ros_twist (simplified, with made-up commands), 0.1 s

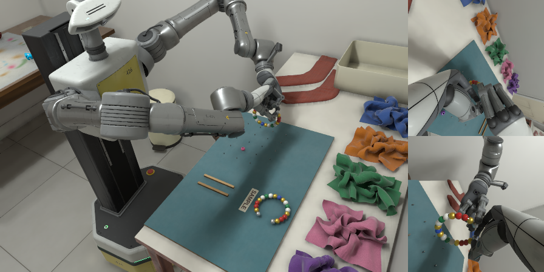R 651 133 122, 60 28 -75, 1 94 35, 1, tips 18 37 122, 19 63 124, 7 47 79, -11 44 71. L 604 138 138, 1 -100 -7, -58 -6 81, 1, tips 17 -38 134, 17 -63 135, 7 -49 68, -11 -47 60. Camera 888 -717 786, -41 64 -65, 89 45 -11

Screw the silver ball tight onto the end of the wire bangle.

right_twist: {linear: {x: -0.007, y: 0.003, z: -0.007}, angular: {x: 1.01, y: 0.42, z: -1.29}}
right_gripper: {position: 0.000}
right_thumb: {thumb_x: -0.010, thumb_y: 0.001, thumb_z: -0.002}
right_index: {index_x: 0.000, index_y: 0.000, index_z: 0.000}
right_middle: {middle_x: 0.000, middle_y: 0.000, middle_z: 0.000}
right_ring: {ring_x: 0.000, ring_y: 0.000, ring_z: 0.000}
left_twist: {linear: {x: 0.000, y: 0.000, z: 0.000}, angular: {x: 0.00, y: 0.00, z: 0.00}}
left_gripper: {position: 0.000}
left_thumb: {thumb_x: 0.000, thumb_y: 0.000, thumb_z: 0.000}
left_index: {index_x: 0.000, index_y: 0.000, index_z: 0.000}
left_middle: {middle_x: 0.000, middle_y: 0.000, middle_z: 0.000}
left_ring: {ring_x: 0.000, ring_y: 0.000, ring_z: 0.000}
